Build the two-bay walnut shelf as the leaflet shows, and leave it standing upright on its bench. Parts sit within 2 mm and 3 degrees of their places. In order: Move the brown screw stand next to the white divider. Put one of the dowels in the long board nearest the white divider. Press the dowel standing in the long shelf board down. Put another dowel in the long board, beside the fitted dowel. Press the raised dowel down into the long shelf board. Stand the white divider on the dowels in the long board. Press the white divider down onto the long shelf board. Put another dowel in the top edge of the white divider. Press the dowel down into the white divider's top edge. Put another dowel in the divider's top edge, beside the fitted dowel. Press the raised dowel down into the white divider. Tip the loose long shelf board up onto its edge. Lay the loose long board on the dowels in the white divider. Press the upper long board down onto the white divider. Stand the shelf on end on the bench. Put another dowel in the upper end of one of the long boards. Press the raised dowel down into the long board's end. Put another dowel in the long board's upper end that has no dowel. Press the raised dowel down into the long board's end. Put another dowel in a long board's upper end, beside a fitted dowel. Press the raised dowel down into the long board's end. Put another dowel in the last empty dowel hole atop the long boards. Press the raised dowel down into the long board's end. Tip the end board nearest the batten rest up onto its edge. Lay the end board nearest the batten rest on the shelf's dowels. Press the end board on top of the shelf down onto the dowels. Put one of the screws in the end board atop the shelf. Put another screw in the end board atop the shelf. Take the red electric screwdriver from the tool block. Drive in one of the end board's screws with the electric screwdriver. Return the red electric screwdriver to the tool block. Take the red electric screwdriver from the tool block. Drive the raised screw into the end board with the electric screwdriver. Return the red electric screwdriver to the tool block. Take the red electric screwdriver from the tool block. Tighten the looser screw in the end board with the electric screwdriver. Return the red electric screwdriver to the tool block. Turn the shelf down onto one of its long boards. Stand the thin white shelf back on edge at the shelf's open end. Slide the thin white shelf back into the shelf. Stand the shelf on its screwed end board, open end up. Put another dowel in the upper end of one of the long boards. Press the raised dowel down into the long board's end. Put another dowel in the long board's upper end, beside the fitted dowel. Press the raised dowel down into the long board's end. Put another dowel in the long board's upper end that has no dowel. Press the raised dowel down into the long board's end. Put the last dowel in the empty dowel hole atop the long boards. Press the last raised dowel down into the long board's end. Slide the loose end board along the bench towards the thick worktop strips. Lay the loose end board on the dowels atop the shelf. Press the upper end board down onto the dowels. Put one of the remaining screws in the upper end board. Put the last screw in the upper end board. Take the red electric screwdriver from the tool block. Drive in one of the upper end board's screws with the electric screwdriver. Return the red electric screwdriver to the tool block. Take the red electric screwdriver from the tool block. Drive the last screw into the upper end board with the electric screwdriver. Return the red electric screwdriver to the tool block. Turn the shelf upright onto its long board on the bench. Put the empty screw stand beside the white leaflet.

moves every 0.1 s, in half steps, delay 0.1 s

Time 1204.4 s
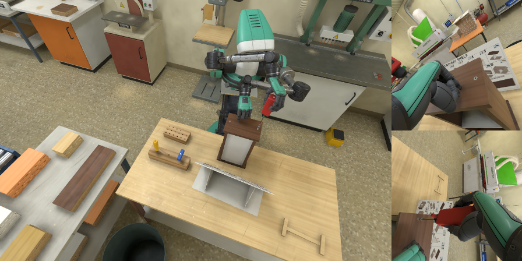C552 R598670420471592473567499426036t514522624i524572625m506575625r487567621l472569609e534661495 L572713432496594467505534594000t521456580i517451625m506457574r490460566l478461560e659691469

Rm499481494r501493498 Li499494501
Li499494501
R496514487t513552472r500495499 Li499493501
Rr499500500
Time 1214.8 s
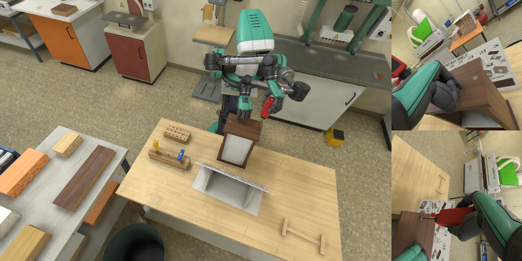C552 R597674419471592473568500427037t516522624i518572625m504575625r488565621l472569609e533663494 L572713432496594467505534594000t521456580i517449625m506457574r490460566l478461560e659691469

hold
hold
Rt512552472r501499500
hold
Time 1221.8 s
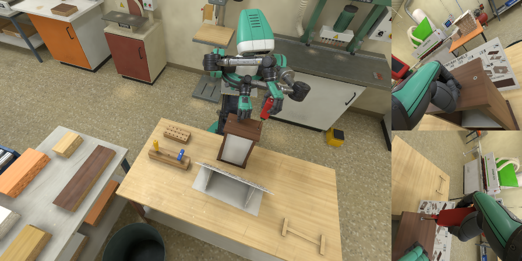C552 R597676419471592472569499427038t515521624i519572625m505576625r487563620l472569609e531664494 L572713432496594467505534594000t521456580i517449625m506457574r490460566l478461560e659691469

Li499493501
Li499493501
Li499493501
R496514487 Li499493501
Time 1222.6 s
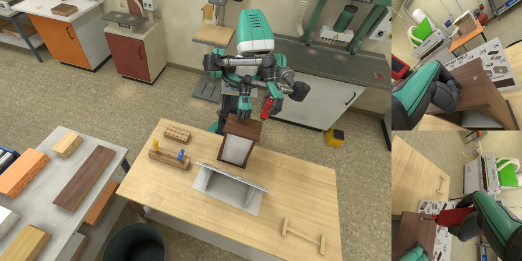C552 R597676419471592472569499427038t515521624i519572625m503576625r487564620l472569609e531664494 L572713432496594467505534594000t521456580i517449625m506457574r490460566l478461560e659691469

R496514487 Li499493501
Ri500471490r500499499 Li499493501
Li499493501
Li499493501
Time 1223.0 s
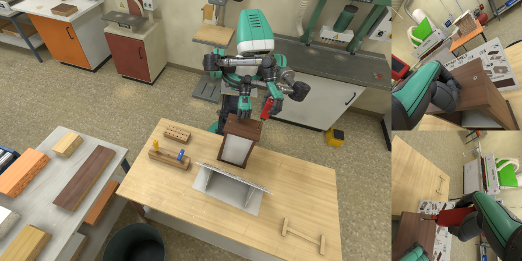C552 R598676419472592472569499427038t514521624i524572625m503578626r487563620l472569609e531664494 L572713432496594467505534594000t521456580i517449625m506457574r490460566l478461560e659691469

Rm500477492r501497500 Li499493501
Ri493470490m502483494r501496500 Li499493501
Ri491467489m503486495 Li499493501
Rr500501501 Li499493501
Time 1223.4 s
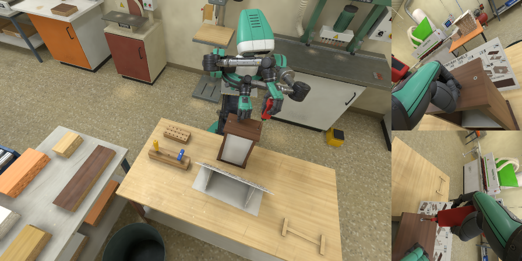C552 R598676419473592472569498428033t510525623i530573625m501572625r488562620l472569609e530664493 L572713432496594467505534594000t521456580i517449625m506457574r490460566l478461560e659691469

Ri490466488m502485495r500505501 Li499493501
Li499493501
Ri491467489m502484494r500499500
Rt519548473i493465488r501491497 Li499493501
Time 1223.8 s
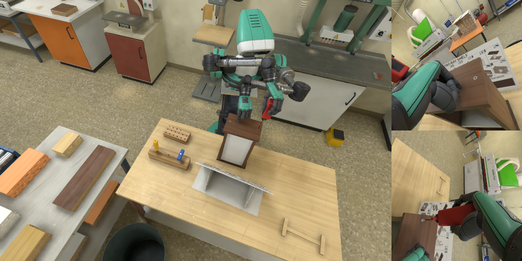C552 R598676419473592473568499427033t513526623i526577626m500573625r487566621l472569609e530664493 L572713432496594467505534594000t521456580i517449625m506457574r490460566l478461560e659691469

Rt517547474i494462487
Ri493460485r501500500
Ri495462487r500507503 Li499494501
Li499494501
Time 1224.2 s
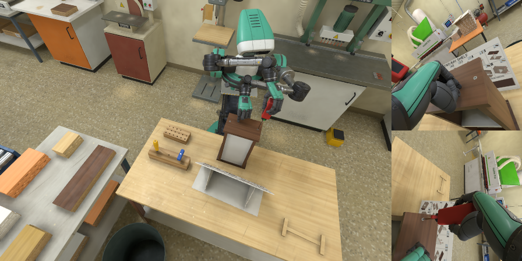C552 R598676419472592474568499427033t514526623i528577626m501572625r488563621l472569609e531664493 L572713432496594467505534594000t521456580i517449625m506457574r490460566l478461560e659691469

Ri492459484r500501500 Li499494501
Rt518548473i484462485
hold
Ri489463487r500497499
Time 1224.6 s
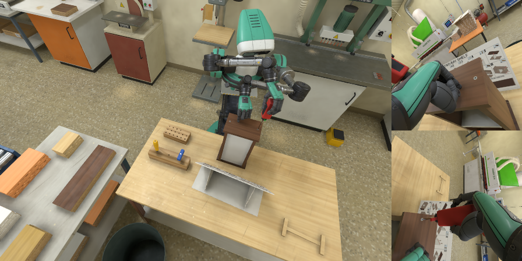C552 R598677419472592473569499427032t510526623i530576625m501570624r488565621l472569609e531664493 L572713432496594467505534594000t521456580i517449625m506457574r490460566l478461560e659691469

hold
hold
Rm504485495r500501501
hold
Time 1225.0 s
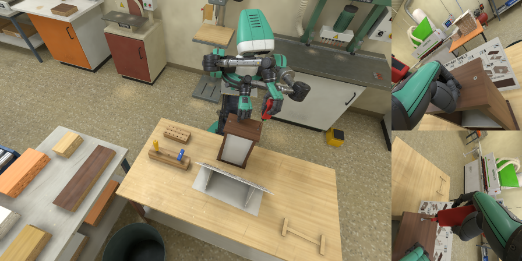C552 R598677419473592472569499428032t508526623i529576625m501571624r487563620l472569609e530665493 L572713432496594467505534594000t521456580i517449625m506457574r490460566l478461560e659691469

hold
R495510489r500502500
R495512489
Li499493501
R495514489r501494498 Li499493501
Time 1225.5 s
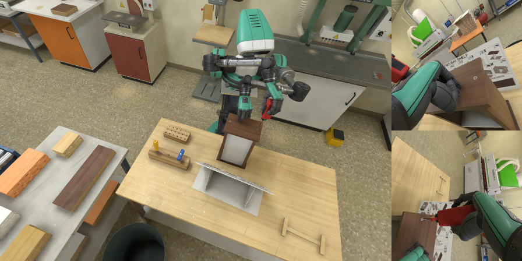C552 R597677419473592472569499428033t509526623i529577625m501571625r487566621l472569609e530664493 L572713432496594467505534594000t521456580i517449625m506457574r490460566l478461560e659691469

hold
R496516487r500496499
R496516487t521548473m503484494r500503501
R496518487r500505502 Li499494501
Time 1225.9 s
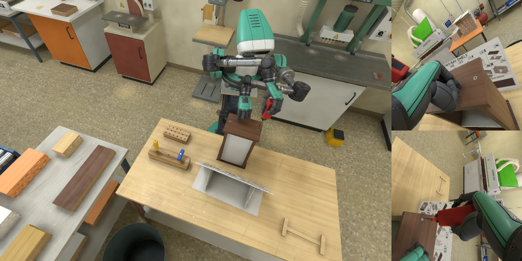C552 R598677419473592472569498428032t509526623i528577625m501571624r488562620l472569609e530665493 L572713432496594467505534594000t521456580i517449625m506457574r490460566l478461560e659691469

hold
Rm504484494r500498499
hold
hold
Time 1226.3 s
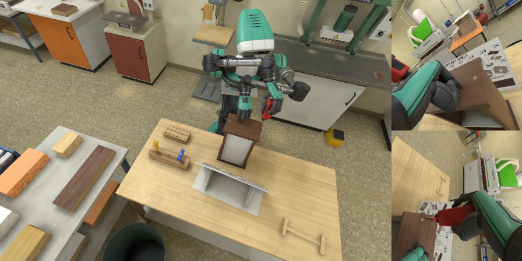C552 R598677419473592472569498428032t509527623i528577625m501571624r488565621l472569609e530665493 L572713432496594466505534594000t521456580i517449625m506457574r490460566l478461560e659691469

hold
R495512489t521545475i492463487m503485494
R497508492504506503500t521539481i491467490m503487495r500500501
R497508492502500502500t521532486i491471492m504489496r500501501
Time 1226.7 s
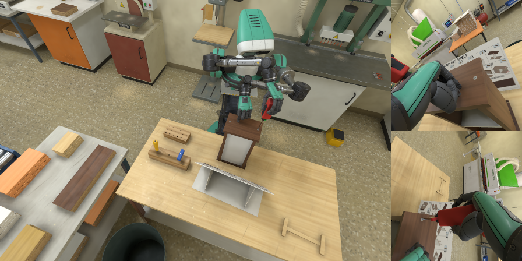C552 R598677419472592472569499428032t509526623i529577625m502571624r488563620l472569609e530665493 L572713432496594466505534594000t521456580i517449625m506457574r490460566l478461560e659691469

R495508491502494502500t521528490i490473494m503492498 Li499494501
R495508491502492502500t519524492i491475495m503493498r500503501 Li499494501
R495508489502490502500t517522493i492476495m503494498
R497510490502488502500t514521494i492477495m503495498
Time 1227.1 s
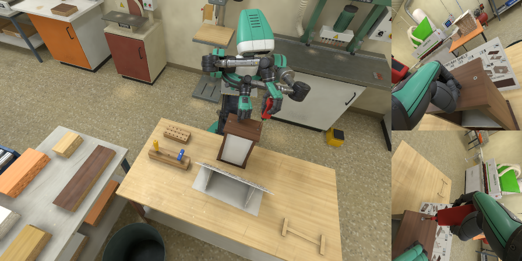C552 R597676420475592470575499434035t513525624i526578626m502570625r488565621l472569609e528666493 L572713432496594467505534594000t521456580i517449625m506457574r490460566l478461560e659691469

R497510490500488502500t512520494i493478495m503496498
R497508490500490502500t510519495i493479496m503498499r500499499
R497506490502492500500t509518495e496500501
R497502490e499496504
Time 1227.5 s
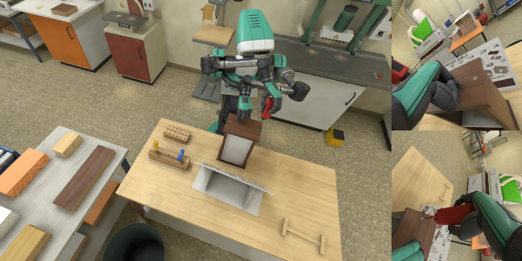C552 R597676420477592467582500443035t517524624i525579626m503569624r488566621l472569609e527667493 L572713432496594466505534594000t521456580i517449625m506457574r490460566l478461560e659691469

R498496488i494480496m503499499r500499500
R500488488t506517496
R499480490m502500499
R499468494t505517496r500501500
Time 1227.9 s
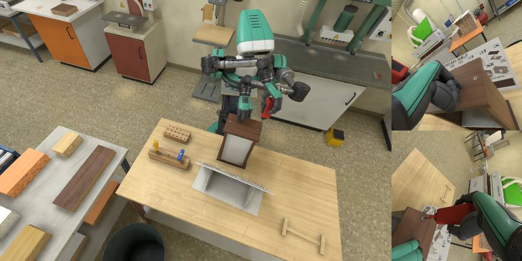C552 R597675419478592468583501444035t520524624i524579626m504568624r488565621l472569609e528666493 L572713432496594467505534594000t521456580i517450625m506457574r490460566l478461560e659691469

R499470496t499514497i497481497m502502501
R499482494t496514496i499480496m501504502
Rt494513497i499479496r500499500
R497504490500500500500
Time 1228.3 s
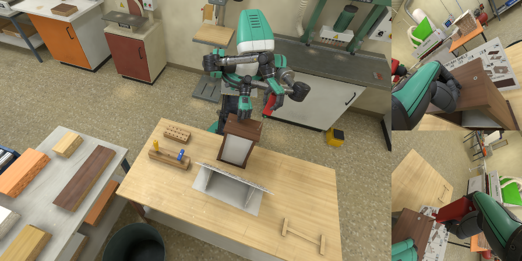C552 R597670420478592468582500443032t524526624i521579626m504566623r488566621l472569609e530664494 L572713432496594467505534594000t521456580i517450625m506457574r490460566l478461560e659691469

Rt494514497 Li499493501
R497500492 L499534492i499493501
R497486494t495514496i498480496r500501500 L499522494
R499472494 L499504496
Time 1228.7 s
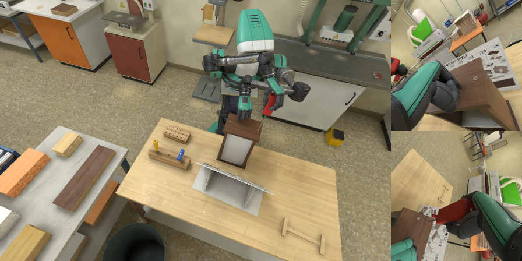C552 R597669419477592467582500443033t520525624i522578626m504567623r488564621l472569609e531664494 L572713432496594467505533594000t521456580i517449625m506457574r490460566l478461560e659691469

R499466494 L501484496
R501466496 L500462500
R502478502t496515496i498481496m502503502r500499500 L499448504i500499500
L499448506i501503499
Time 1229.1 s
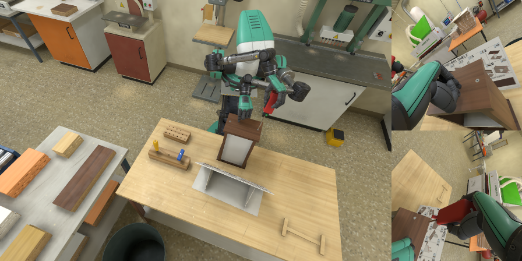C552 R597663418478592468582500443033t519525624i522578626m504567623r488565621l472569609e535662495 L572708431498595469506531595000t521456580i516448626m506457574r490460566l478461560e658688469

L499468504i501504499
L500490500
R498500498t498514496r500501500
hold
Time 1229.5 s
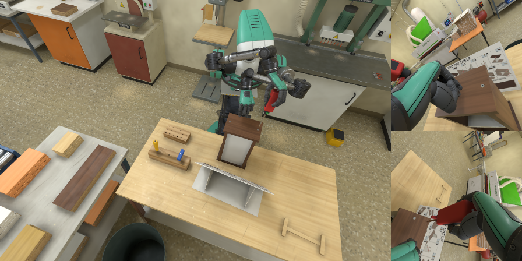C552 R597663418478592468582500443033t517525624i522578626m504568624r488564621l472569609e535662495 L572703432498595469506531595000t521456580i518452624m506457574r490460566l478461560e657686470

hold
hold
hold
R502498502
